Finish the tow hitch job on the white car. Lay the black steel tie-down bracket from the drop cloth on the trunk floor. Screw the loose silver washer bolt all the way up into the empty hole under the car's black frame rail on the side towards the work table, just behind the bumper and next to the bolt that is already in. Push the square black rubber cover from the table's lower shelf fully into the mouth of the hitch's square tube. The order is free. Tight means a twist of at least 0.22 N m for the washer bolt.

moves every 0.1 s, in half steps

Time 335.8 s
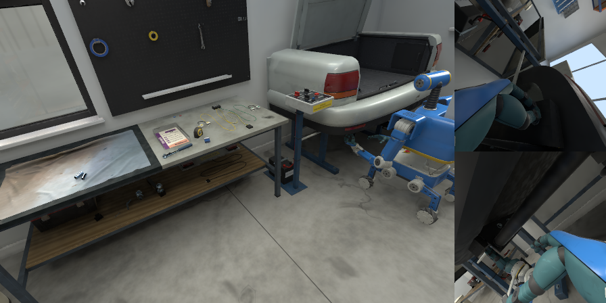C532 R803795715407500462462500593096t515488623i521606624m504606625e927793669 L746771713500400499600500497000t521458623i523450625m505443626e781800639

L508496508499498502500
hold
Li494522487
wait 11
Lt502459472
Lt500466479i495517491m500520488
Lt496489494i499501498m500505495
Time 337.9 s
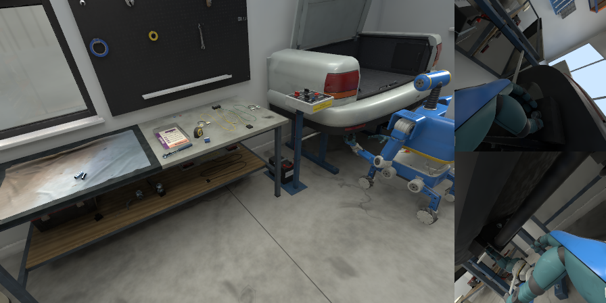C532 R803795715407500462462500593096t515488623i521606624m504606625e927793669 L747772714500400500600500498030t516476625i524432626m507429625e781800640

Lt498505500
Lt500499500
hold
hold
hold
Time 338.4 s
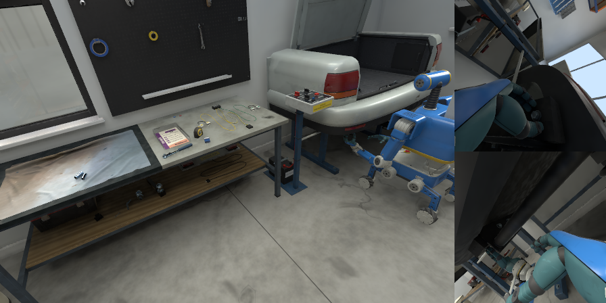C532 R803795715407500462462500593096t515488623i521606624m504606625e927793669 L747772714501400500600501498033t515477625i524430625m507429625e781800640

hold
hold
L500500500
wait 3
L501498498
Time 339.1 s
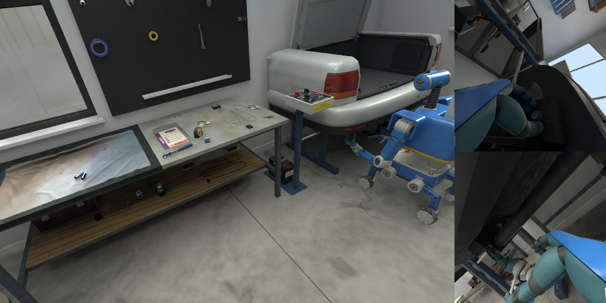C532 R803795715407500462462500593096t515488623i521606624m504606625e927793669 L747772714501400500600501498033t515477625i524430625m507429625e781800640

L501504498
L501514498
L502532501
L502548501
